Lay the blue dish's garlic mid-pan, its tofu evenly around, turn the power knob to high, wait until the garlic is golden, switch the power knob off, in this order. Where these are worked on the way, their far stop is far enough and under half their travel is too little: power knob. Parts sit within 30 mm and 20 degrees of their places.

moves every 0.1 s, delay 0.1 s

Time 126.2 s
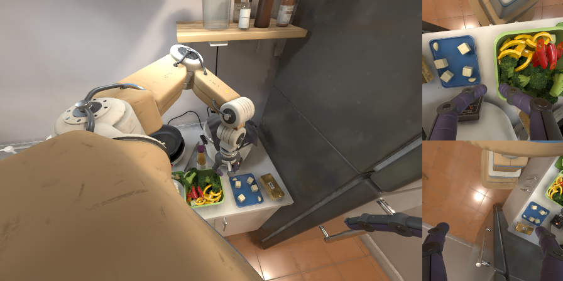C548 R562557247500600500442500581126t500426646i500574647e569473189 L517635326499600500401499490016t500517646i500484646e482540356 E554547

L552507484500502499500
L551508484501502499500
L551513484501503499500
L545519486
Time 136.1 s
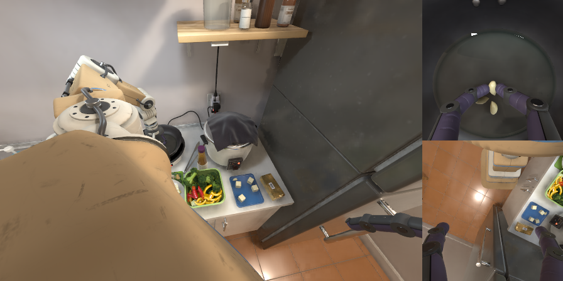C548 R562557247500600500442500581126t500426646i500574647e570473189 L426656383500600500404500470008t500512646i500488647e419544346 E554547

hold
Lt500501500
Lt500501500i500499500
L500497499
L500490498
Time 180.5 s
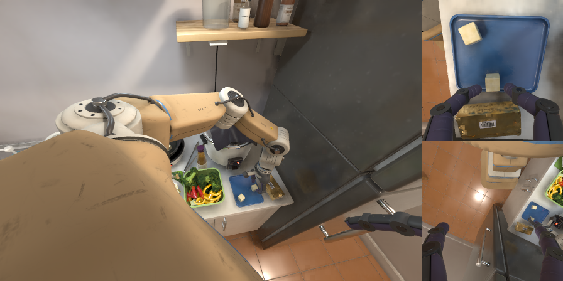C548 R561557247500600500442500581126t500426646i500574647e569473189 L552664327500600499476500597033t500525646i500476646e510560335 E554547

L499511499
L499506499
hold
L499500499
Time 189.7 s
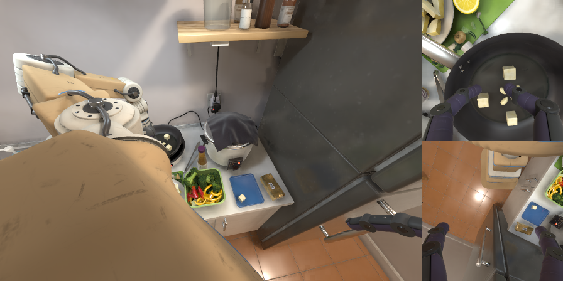C548 R562557247500600500442500581126t500426646i500574647e571473189 L428639369500600501415500552033t500525646i500476646e403537332 E554547

L550492473499505500500
L550493473499505500500e515506518
L550493473499505500500e520509521
L550493473499505499500
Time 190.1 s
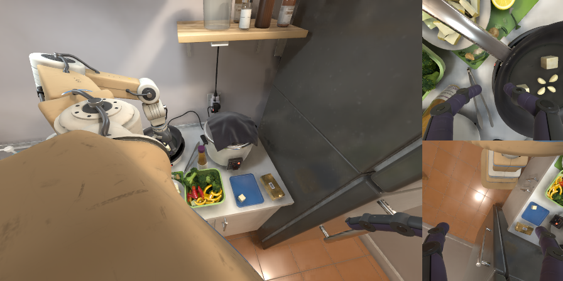C548 R562557247500600500442500581126t500426646i500574647e571473189 L450636358499600500419499559033t500525646i500476646e407538337 E554547

L550493474499505499500
L550494473499505500500
L550495473500505500500
L549496473500505500500
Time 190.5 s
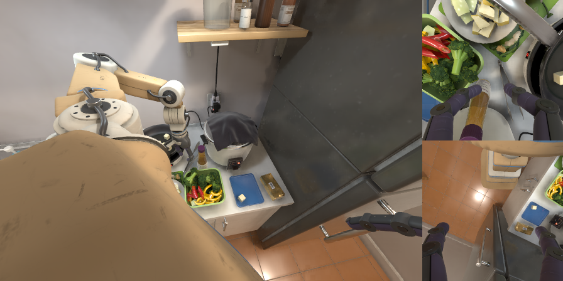C548 R562557247500600500442500581126t500426646i500574647e570473189 L471633347499600500424499564033t500525646i500476646e422541348 E554547

L549496473499505500500e559505522
L550496473499505499500e563500517
L550497473500505499500e567495511
L550497473500505500500e571489505
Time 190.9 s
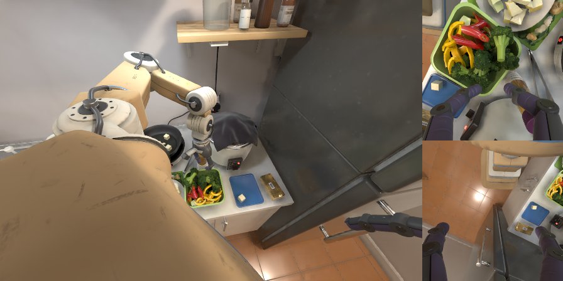C548 R562557247500600500442500581126t500426646i500574647e570473189 L493632336500600500429500570033t500525646i500476646e447543358 E554547

L549497474500505500500e570486497
L548499474500505500500e563492490
L550502473499505499500
L547507474499505499500
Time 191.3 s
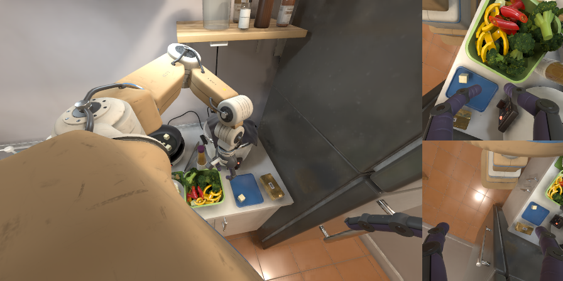C548 R562558247500600500442500581126t500426646i500574647e570473189 L515633325499600500434499575033t500525646i500476646e478539357 E554547

L543518476500505499500
L536529480500505499500
L523533487500505499500
L512534492500505499500
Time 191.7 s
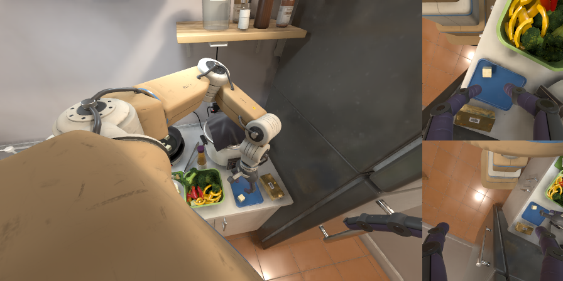C548 R561558248500600500442500581126t500426646i500574647e569473189 L532643316499600499440500580033t500525646i500476646e497546349 E554547

L504528496500505499500
L501521499
L499511500501502499500
hold
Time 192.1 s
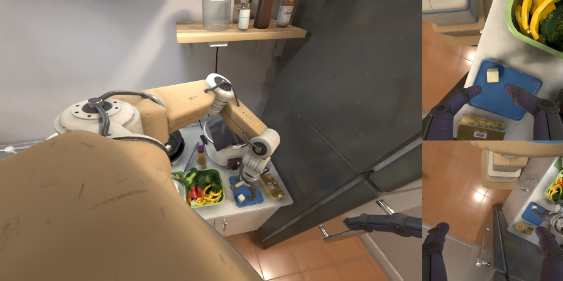C548 R561558247500600500442500581126t500426646i500574647e570473189 L534654315499600499444500583033t500525646i500476646e501554345 E554547

L499499499
hold
hold
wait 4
L499506500
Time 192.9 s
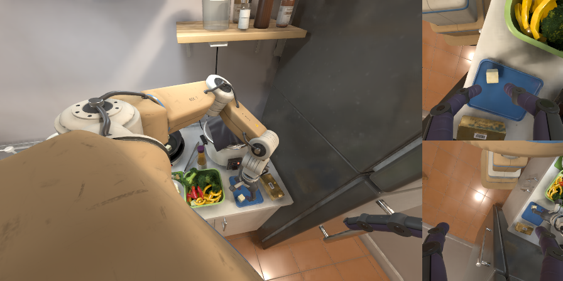C548 R561558247500600500442500581126t500426646i500574647e570473189 L534655315500600500445500584033t500525646i500476646e501555345 E554547

L499515500
L499521499
L499523499500501500500
L499521498
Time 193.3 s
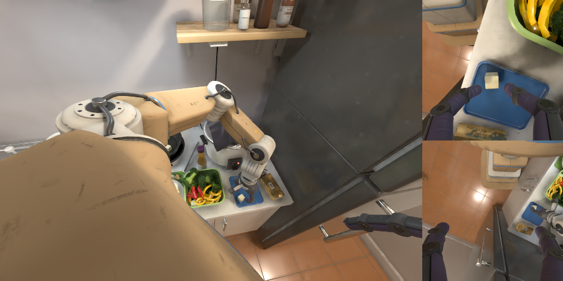C548 R561558248500600500442500581126t500426646i500574647e570473189 L534662315499600500445500584033t500525646i500476646e501559343 E554547

L500517498500500499500
L500511499
L499506499
L499502499
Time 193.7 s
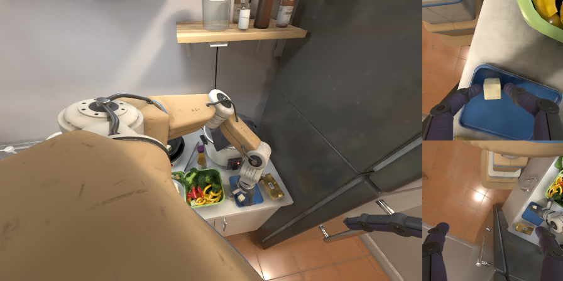C548 R561558247500600500442500581126t500426646i500574647e570473189 L534669315500600500446500584033t500525646i500476646e501564341 E554547

hold
hold
Lt500495500i500504500
hold
Lt500495500i500504500
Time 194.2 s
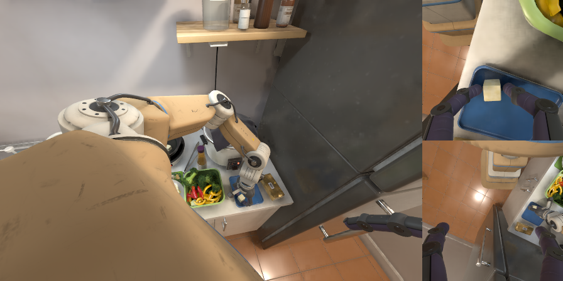C548 R561558248500600500442500581126t500426646i500574647e570473189 L534670315500600500446500584029t500523646i500477646e501565341 E554547

Lt500495500i500504500
Lt500495500i500504500
Lt500499500i500501500
Lt500497498i500506498
Lt500496498i500507498
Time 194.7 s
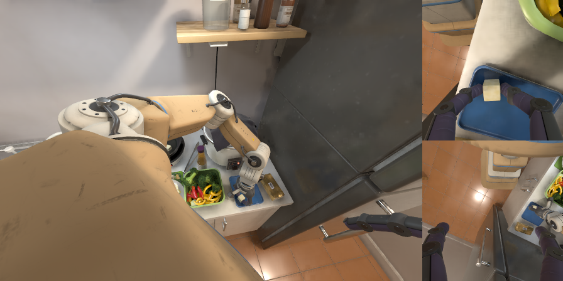C548 R561558248500600500442500581126t500426646i500574647e570473189 L534670315500600500446500584022t500519647i500480647e501565341 E554547

Lt500495498i500508498
hold
Lt500495499i500506498
hold
hold
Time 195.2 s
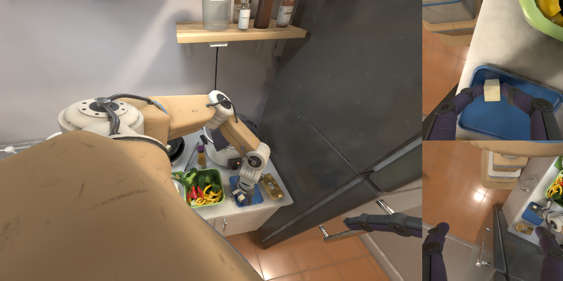C548 R561558248500600500442500581126t500426646i500574647e570473189 L534670315500600500446500584019t500517646i500482646e501565341 E554547

L499494499
L499488499
L499481500500498500500
L499473500500495500500
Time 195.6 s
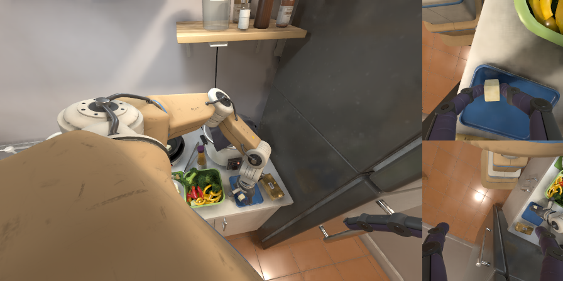C548 R561558247500600500442500581126t500426646i500574647e570473189 L534667315500600500445500584018t500517646i500482646e501564342 E554547

L497464500500489501500
L494459502500485501500e496476511
L487455505500483500500
L479453509500482500500
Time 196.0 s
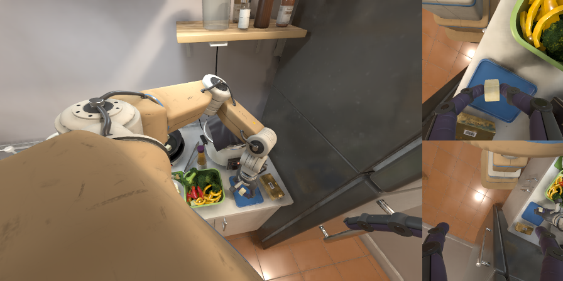C548 R561557247500600500442500581126t500426646i500574647e569473189 L532651316500600500432501573018t500517646i500482646e499555346 E554547

L469459513500482501500e475467518
L461468517500482501500e467470518
L456479520500482501500
L452487521500482501500
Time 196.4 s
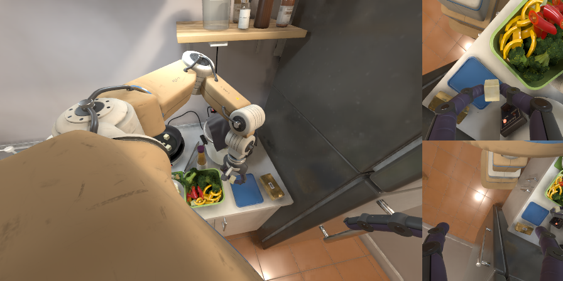C548 R561558247500600500442500581126t500426646i500574647e570473189 L519635323501600500415501552018t500517646i500482646e487543354 E554547

L451494521500482501500
L450497522499482501500
L450499522499482501500
L452499522500483501500
